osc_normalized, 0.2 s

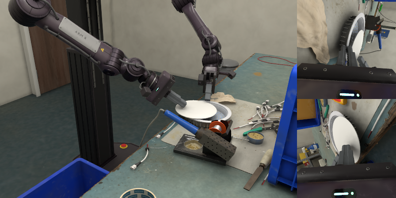R 463 -121 58, 71 41 -57, -50 -28 -82, 0. L 505 5 37, 30 -84 -46, 16 -43 89, 4. Camera 853 -907 471, -51 75 -41, 83 56 -1

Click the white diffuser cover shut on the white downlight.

[0.010, 0.012, -0.029, 0.000, 0.000, 0.000, 1.00, 0.000, 0.000, 0.000, 0.000, 0.000, 0.000, 1.00]
